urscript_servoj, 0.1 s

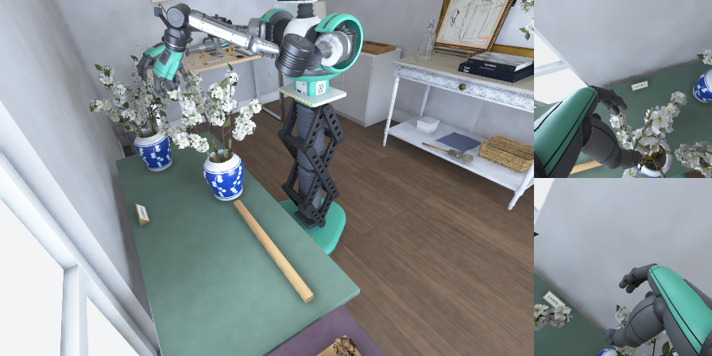R joints 99 51 -87 99 57 -60 46, 609 -178 1288, 32 -2 -95, 94 17 31, 68, tips 15 5 124, 23 88 126, 6 88 126, -10 40 66, -21 39 59. L joints 94 24 -66 61 83 -88 52, 593 77 1315, -29 -42 -86, -93 -7 35, 68, tips 15 -5 125, 24 -88 125, 6 -88 125, -10 -40 67, -21 -39 60. Torso joints 427. Base. Camera 786 1019 1591, -37 -71 -60, -85 52 -9
servoj([1.7335, 0.8870, -1.5204, 1.7226, 0.9946, -1.0388, 0.8007]) # right
rq_move(74) # right
set_thumb([0.015, 0.005, 0.124]) # right
set_index([0.023, 0.088, 0.126]) # right
set_middle([0.006, 0.088, 0.126]) # right
set_ring([-0.010, 0.040, 0.066]) # right
set_little([-0.021, 0.039, 0.059]) # right
servoj([1.6469, 0.4257, -1.1563, 1.0700, 1.4486, -1.5378, 0.9078]) # left
rq_move(74) # left
set_thumb([0.015, -0.005, 0.125]) # left
set_index([0.024, -0.088, 0.125]) # left
set_middle([0.006, -0.088, 0.125]) # left
set_ring([-0.010, -0.040, 0.067]) # left
set_little([-0.021, -0.039, 0.060]) # left
set_torso([0.427])
set_base([0.000, 0.000, 0.0000])

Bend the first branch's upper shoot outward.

servoj([1.7515, 0.6852, -1.5132, 1.4076, 1.1961, -1.1450, 0.5811]) # right
set_middle([0.006, 0.089, 0.126]) # right
servoj([1.6255, 0.4429, -1.1568, 1.1250, 1.4413, -1.5223, 0.9327]) # left
rq_move(75) # left
set_middle([0.006, -0.089, 0.125]) # left
set_ring([-0.010, -0.041, 0.066]) # left
set_little([-0.022, -0.039, 0.059]) # left
set_base([0.000, 0.000, -0.0002])
